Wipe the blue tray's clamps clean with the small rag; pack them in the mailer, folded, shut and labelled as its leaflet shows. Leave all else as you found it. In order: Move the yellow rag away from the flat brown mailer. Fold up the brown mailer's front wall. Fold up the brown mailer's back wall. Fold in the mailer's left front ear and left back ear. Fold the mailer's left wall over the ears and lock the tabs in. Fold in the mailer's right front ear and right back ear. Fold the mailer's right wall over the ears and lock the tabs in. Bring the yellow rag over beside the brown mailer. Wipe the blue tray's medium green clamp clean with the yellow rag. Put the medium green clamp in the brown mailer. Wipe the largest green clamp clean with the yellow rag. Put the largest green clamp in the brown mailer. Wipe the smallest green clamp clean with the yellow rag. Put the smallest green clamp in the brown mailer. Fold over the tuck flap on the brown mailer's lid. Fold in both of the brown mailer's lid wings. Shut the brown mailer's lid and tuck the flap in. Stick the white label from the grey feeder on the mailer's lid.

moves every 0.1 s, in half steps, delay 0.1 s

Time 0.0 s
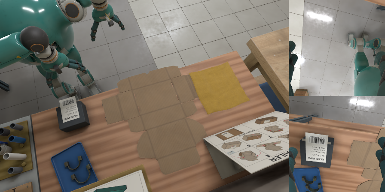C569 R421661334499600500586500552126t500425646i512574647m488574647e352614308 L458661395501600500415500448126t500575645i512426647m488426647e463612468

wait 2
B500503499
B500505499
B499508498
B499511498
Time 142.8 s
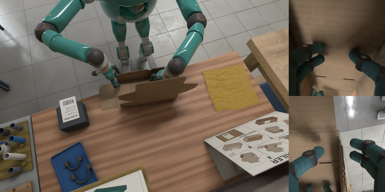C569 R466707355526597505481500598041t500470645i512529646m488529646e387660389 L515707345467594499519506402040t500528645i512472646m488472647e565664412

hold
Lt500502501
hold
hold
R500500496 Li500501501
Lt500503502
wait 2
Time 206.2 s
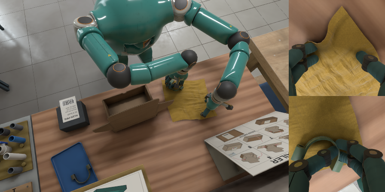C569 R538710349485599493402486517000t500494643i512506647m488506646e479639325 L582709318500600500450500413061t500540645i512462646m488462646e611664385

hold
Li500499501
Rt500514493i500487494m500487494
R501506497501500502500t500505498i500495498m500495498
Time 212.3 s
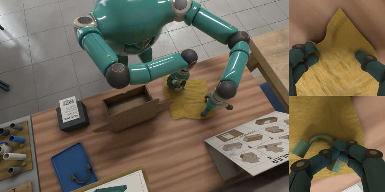C569 R541708347490599491402492517000t500498643i512504645m488507647e479639325 L581709319500600500450500413060t500539646i512462647m488462647e611664386

R584498444
R565516455
R532524478 Li500498501
R489520505
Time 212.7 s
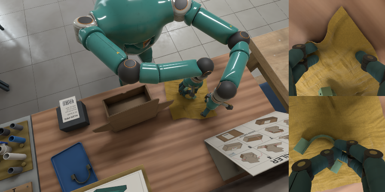C569 R555708337489599492402490517000t500500642i512504645m488509648e489643332 L582709319500600500450500413060t500539645i512462647m488462647e611664385

R450518533
R424514550
R414514557e451480468
R426516549
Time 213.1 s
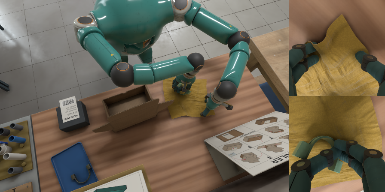C569 R545709345491599491402492517000t500499642i512504645m488509648e482641327 L582709319500600500450500413060t500539645i512462646m488463646e611664385

R457514526i500487493m500480489
Lm500499501
hold
Lm500498501
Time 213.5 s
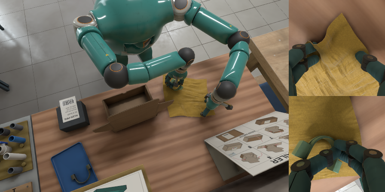C569 R538709349490599491402492517000t500498643i512503645m488508648e477638324 L581709319500600500450501413060t500539645i512462646m488463646e611663385

R497514499t500514492i500489494m500483491
R497510499501500502500t500502498i500500498m500494495
R499506498t500487502i500511501m500506498
R499504498t500482503i500515502m500510499
R502500499500500500500t500482503m500511501
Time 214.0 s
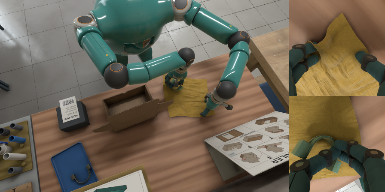C569 R538709349490599491402492517000t500496642i512506644m488509646e477638324 L581709319500600500450501413060t500539645i512462646m488463646e611663385

R504498498t500491502m500507501
R505498497 Li500498501m500498501
hold
R506502499 Lm500497502
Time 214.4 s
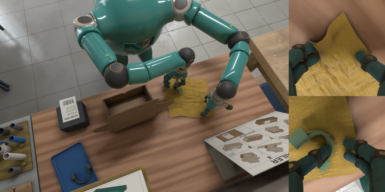C569 R538708349491599491402492517022t500479646i512518647m488519646e477638324 L581709319500600500450501413060t500539645i512462646m488462646e611663385

hold
R505502497
hold
hold
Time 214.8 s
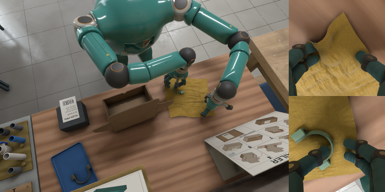C569 R539708349490599491402492517022t500479646i512518647m488519646e478638324 L581709318500600501450501413060t500539645i512462646m488462647e611663385

Lm500497501
hold
Rt500506499i500495500m500496500
R505502496
R509502496t500506500i500495500m500496500 Lm500496501
R509504496t500505500i500495500m500495500
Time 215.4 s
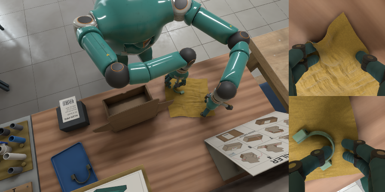C569 R540708349491599491402492517014t500484645i512515647m488516646e478638324 L581709318500600501450501413060t500539645i512462646m488462647e611663385

R509504496t500504500i500495500 Lt500501501
R508504494t500505500i500495500m500495500
Rt500505500i500494500m500495500 Li500498501
R504502498t500505500i500494500m500495500
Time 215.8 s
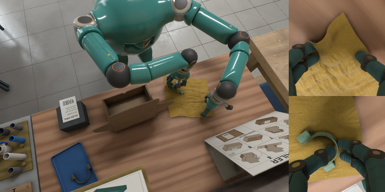C569 R541709348490599491402492517002t500490646i512509647m488510647e479639325 L581709318500600500450500413060t500539646i512462646m488462646e611663385

Rt500500499i500499500m500495500
Rt500501500i500498499m500498500 Lt500502500
Rt500509496i500492496m500494497
Rt500518491i500486493m500490494
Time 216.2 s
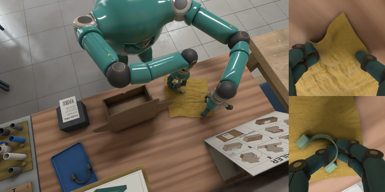C569 R541709348490599491402492517000t500491646i512507647m488507647e479639325 L581709318500600500450500413060t500539646i512462646m488462646e611663385

Rm500490495
Ri500487494m500490495
hold
R514494489
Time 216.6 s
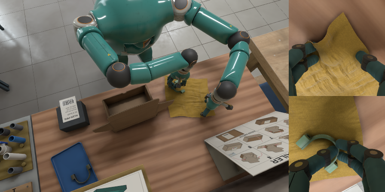C569 R541709348490599491402492517000t500493645i512506646m488507646e479639325 L581709318500600500450500413061t500539646i512462646m488462646e611663385

R534482470 Lt500501500
R554484456
R572500447
R563516456t500516492i500486494m500489495
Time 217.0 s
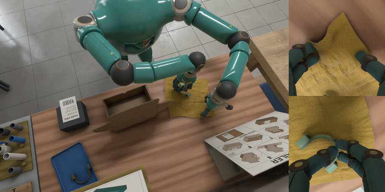C569 R550706341490599491402492517000t500493645i512506646m488507646e482639327 L581709318500600500450500413061t500539646i512462646m488462646e611663385

R532524478
R489520505t500515492i500487494m500490495 Lt500501500
R449512532
R424506550t500516492i500486494m500489495
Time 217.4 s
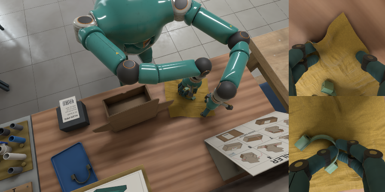C569 R553709339490599491402492517000t500493645i512506647m488507646e487642330 L581709318500600500450500413061t500539645i512462646m488462646e611663385

R418506556t500518491i500484493m500487494
R453498532t500519489i500483491m500485493
R520480486t500520488i500481490m500484492
R570478452t500518490i500483491m500486493
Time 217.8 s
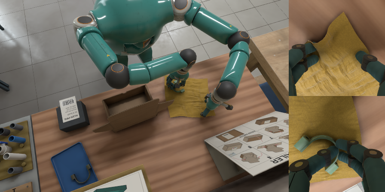C569 R541708347491599490402493517000t500494644i512506647m488507646e478639324 L581709318501600500450501413061t500539645i512462646m488462646e611663385

R584496444t500514493i500487494m500489495 Li500499502
R565514455t500516492i500485493m500487494
R531524476t500518490i500483491m500485493
R489522505t500519489i500482491
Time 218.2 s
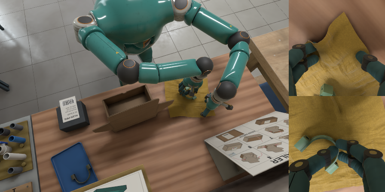C569 R555708337490599491402492517000t500494645i512506647m488507646e488642331 L582709318501600500450501413061t500540645i512462647m488462647e611663385

R450512533
R427506551t500520488m500484492
R418506556t500520489e452478470 Li500498501
R434506543
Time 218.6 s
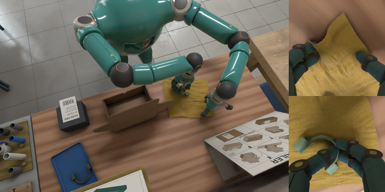C569 R544709345491599490402493517000t500494644i512506647m488507646e482641326 L581709318501600500450501413061t500540645i512462647m488462647e611663385

R466506521 Lt500500501
hold
hold
Lt500500499
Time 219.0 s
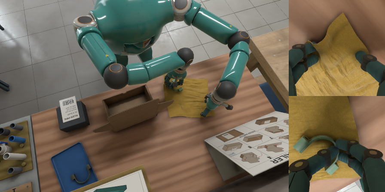C569 R538709350491599490402493517000t500494644i512506647m488507646e477638324 L581709318501600500450500413061t500539646i512462647m488462647e611663385

hold
R502496499 Li500499501
R502474499i500481490
R502448499t500517491i500483491m500486493 Lt500500501
R502426499t500513493i500486493m500489495
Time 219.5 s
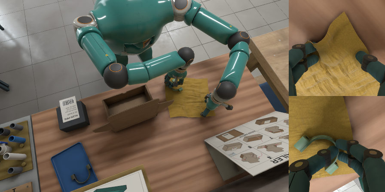C569 R538707350490599491402492517000t500494644i512506647m488507646e477637324 L581709318501600501450501413060t500539645i512462647m488462647e611663385

R501416497
R501414497
R491424491501492502500
R473440482501480502500
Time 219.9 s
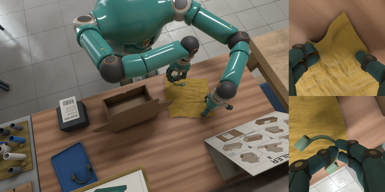C569 R537689349491599491402492517000t500493644i512506647m488507646e475628326 L581709318501600500450500413060t500539646i512462647m488462647e611663385

R458462474500472500500
R449482469500468500500
R446496466501466502500 Lt500501500
R445498465501464502500e436498478
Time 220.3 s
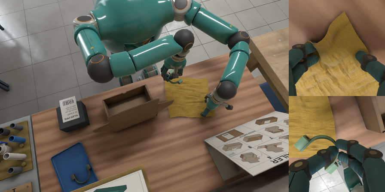C569 R529680345493599489400492498000t500493644i512506647m488507646e465624322 L581709318500600500450500413060t500539646i512462647m488462647e611663385

R445498465500464500500e432500480
R446496466500464500500
R446496466501464502500
R446496466499464503500
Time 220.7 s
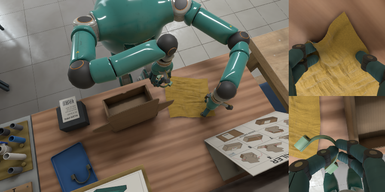C569 R516679338496599488405493471000t500493644i512506647m488507646e450625317 L581709318501600500450500413060t500539646i512462647m488462647e611664385

R445496465498466501500
R445496465500466500500
R445496465501464502500
R446496466501464502500
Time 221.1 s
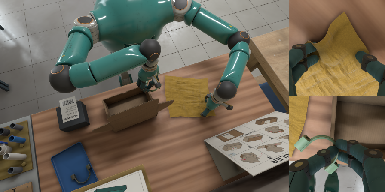C569 R503677330500599486416492446000t500493644i512506647m488507646e434628315 L581709318500600500450500413060t500539646i512462647m488462647e611664385

R446496466501464502500
R445496465501464502500e427510509
R446500466501464502500e427508514
R448504465500466500500 Lm500497502
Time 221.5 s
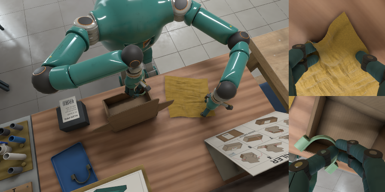C569 R491676324503599487434492425000t500493644i512506647m488507646e418631316 L581709318500600500450501413060t500539646i512462647m488462647e611664385

R459524471500472500500
R480554481500484500500
R495574489499494503500 Li500499500m500497501
R501580493
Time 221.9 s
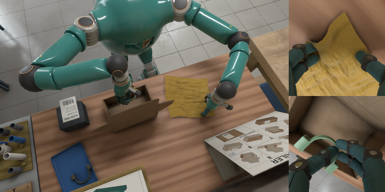C569 R482682318506599488450493414000t500493644i512506647m488507646e406636318 L582709318501600500450501413060t500539646i512462647m488462647e611664385

R504578494500500500500
R504578494e497530495
R505568496e500522496
R503552496 Li500499501
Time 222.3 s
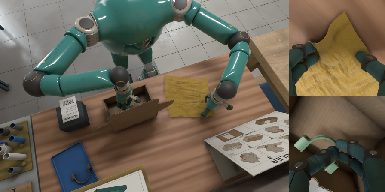C569 R482699317505599488451492413000t500493644i512506647m488507646e405643317 L582709318500600500450500413060t500539646i512462646m488462647e611663385

R501538497
R502530499
R502520499
hold
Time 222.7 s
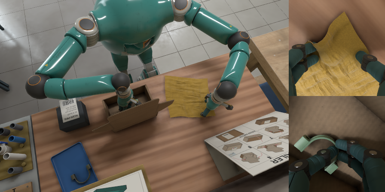C569 R482708317505599488451492413000t500493644i512506647m488507646e405647316 L582709318500600500450500413060t500539645i512462646m488462646e611664385

Rt500516492i500484492m500487494
Rt500518491i500483491m500486493
Rt500520489i500481490m500484492
R501502497
hold
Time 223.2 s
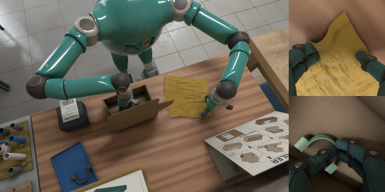C569 R482709317505599488451492413000t500494644i512505646m488507646e405647316 L582709318500600500450500413060t500539646i512462646m488462646e611664385

hold
R504502498
hold
R501502497
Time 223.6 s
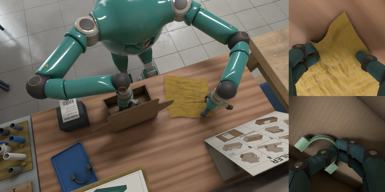C569 R482709317505599488451492413000t500494644i512505646m488507646e405647316 L582709318500600500450500413060t500539646i512462646m488462646e611664385

hold
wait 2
Rt500516492i500485492m500487494
Rt500506497i500494497m500495498 Lt500500499i500499502
Rt500499500i500501500m500501500
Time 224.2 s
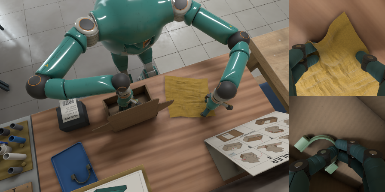C569 R482709317505599488451492413000t500493644i512506646m488507646e405647316 L582709318500600500450500413060t500539645i512462646m488462646e611664385

Rt500498500i500502500m500502500
Rt500497500i500503500m500503500 Lt500500501
Rt500496500i500504500m500504500 Lt500500501i500498501
Rt500492500i500509500m500507500 Lm500496501
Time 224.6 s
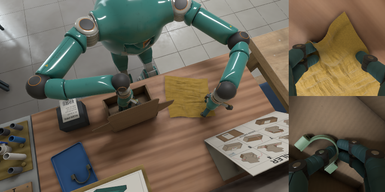C569 R482709317505599488451492413002t500490645i512509647m488510646e405647316 L582709318501600501450501413060t500539645i512462647m488462647e611663385

Rt500494500i500507500m500505500
hold
Rt500498501m500502501
Lm500497501
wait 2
R503480501t500496500i500504500m500504500 Li500499501
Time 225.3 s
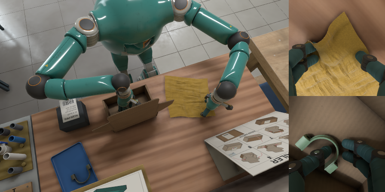C569 R482709317505599488451492413016t500483646i512516647m488516647e405647316 L581709318501600500450501413060t500539645i512462647m488462647e611663385

R502454504
R500428504
R499412507
R499404507 Lt500501500
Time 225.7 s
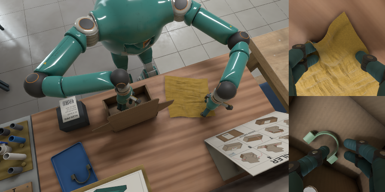C569 R481699318505599488451492413023t500479646i512519647m488519647e405643317 L581709318501600500450501413060t500539645i512462647m488462647e611663385

R495406507502502499500e498452514
R474426502501510497500e473464522
R451452495503522496500e448482530
R432482489502530495500e429494541
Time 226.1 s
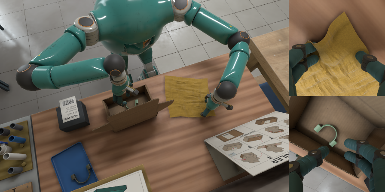C569 R479680319506599487448492415024t500479646i512520647m488520647e402635320 L582709318500600500450501413060t500539645i512462647m488462647e611663385

R423502484502534495500
R426510480502536495500
R432510475502536495500
R443510470502536495500
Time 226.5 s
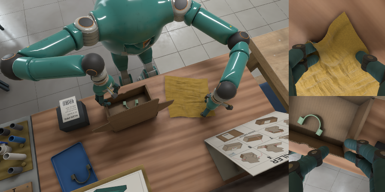C569 R462678317507599487428496431024t500479646i512520647m488520647e386634331 L582709318501600500450501413060t500539645i512462647m488462647e611664385

R451510464502536495500
R459510458502536495500
R465512455504536494500
R469512450502538495500 Lt500501501
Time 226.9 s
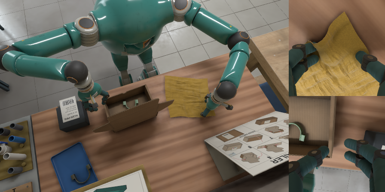C569 R451680310508599486412501453024t500479646i512520647m488520647e376636339 L582709318501600500450501413060t500539645i512462647m488462647e611664385

R471510450501538493500
R474510451501536493500
R471510450502536495500
R471510450502536495500 Lt500501500
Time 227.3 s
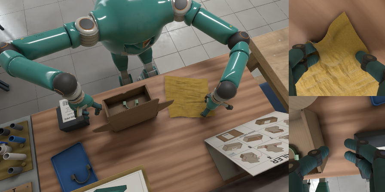C569 R444682299510598485402507480024t500479646i512520647m488520647e373636343 L582709318500600500450500413060t500539646i512462647m488462647e611664385

R472510451502538495500
R474510451502538495500
R473510449501536493500
R473510449499536494500
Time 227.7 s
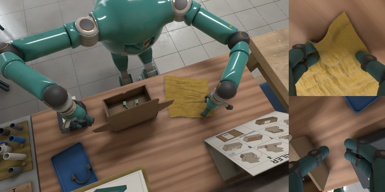C569 R437684289509598484401511509024t500479646i512520647m488520647e373637343 L582709318500600500450500413060t500539646i512462647m488462647e611664385

R472510451502536495500 Lt500501500
R475510450502536495500 Lm500497501
R480510445502538495500
R487512442501538493500e518502478
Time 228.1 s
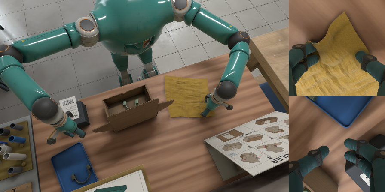C569 R430686278510598482408515535024t500479646i512520647m488520647e374638341 L582709318501600500450500413060t500539646i512462647m488462647e611664385

R494512438501536493500
R505508433500534496500 Li500499500
R513510427500534496500
R520510421502536495500 Lt500501500
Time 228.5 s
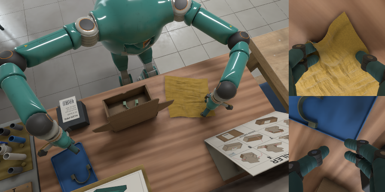C569 R428688265509598481422519560024t500479646i512520647m488520647e379640335 L582709318501600500450501413060t500539646i512462646m488462647e611664385

R525512419502536495500
R529522417500530496500
R528534420498520496500 Li500499501
R524538435499510498500
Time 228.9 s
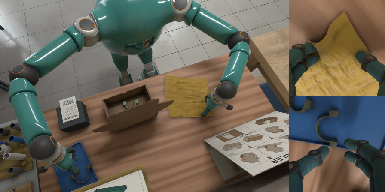C569 R433691247508598480441521578024t500479646i512520647m488520647e392644323 L582709318500600500450500413060t500539645i512462646m488462646e611664385

R518534455
R509520478
hold
R501500497
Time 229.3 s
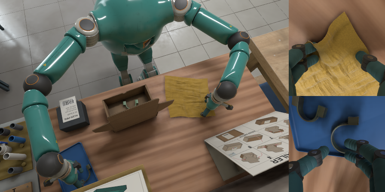C569 R436698237508598479444522580024t500479646i512520647m488520647e402648317 L582709318500600500450500413060t500539645i512462646m488462646e611664385

Li500499502
R504502498
R503504496
R506510486500504500500
R511516477500508500500
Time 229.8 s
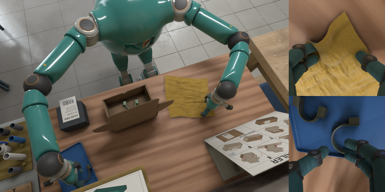C569 R436698237508597479444522580024t500479646i512520647m488520647e402648317 L582709318501600500450501413060t500539645i512462647m488462646e611664385

R512522474500508500500 Li500498501
R508526476500508500500
R506530484
R504530494
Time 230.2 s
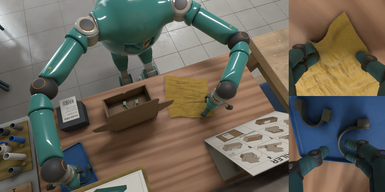C569 R438702232508597479449522583024t500479646i512520647m488520647e408650314 L582709318501600500450501413060t500539645i512462647m488462646e611664385

R503528496
R504524498
R502514499
hold
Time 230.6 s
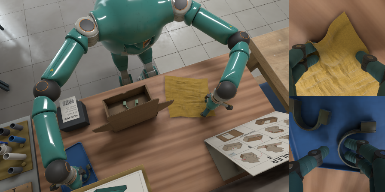C569 R438708232507597479449522583024t500479646i512520647m488520647e409653314 L582709318501600500450501413060t500539645i512462647m488462646e611664385

hold
hold
Rt500506500i500495500m500494500
hold
Rt500506500i500495500m500494500
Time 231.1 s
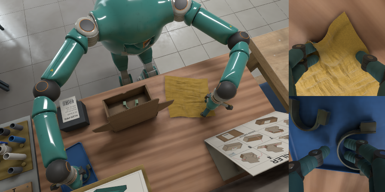C569 R438709232507597478449522583019t500482646i512518647m488517647e408653314 L582709318501600500450501413060t500539645i512462647m488462646e611664385

Rt500506500i500495500m500494500
Rt500506500i500495500m500494500
Rt500506500i500495500m500494500
Rt500506500i500494500m500494500
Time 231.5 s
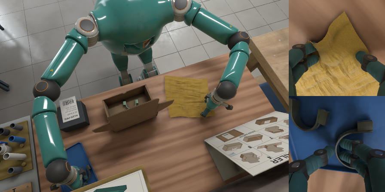C569 R438708232507597478449522583005t500489646i512512647m488510647e408653314 L582709318501600500450501413060t500539645i512462647m488462646e611664385

Rt500502499i500499499m500498499 Lm500497502
Rt500509495i500493496m500492496
Rt500518490i500487493m500486493
Rt500523487i500482492m500482491
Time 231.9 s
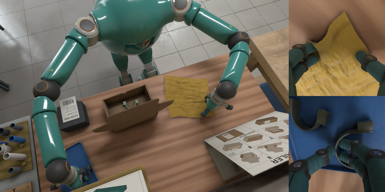C569 R438708232507597478449522583002t500491645i512510646m488508647e408653314 L582709318501600501450501413060t500539645i512462647m488462647e611664385

hold
hold
Lt500500501
Lm500496501
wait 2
Lt500501500
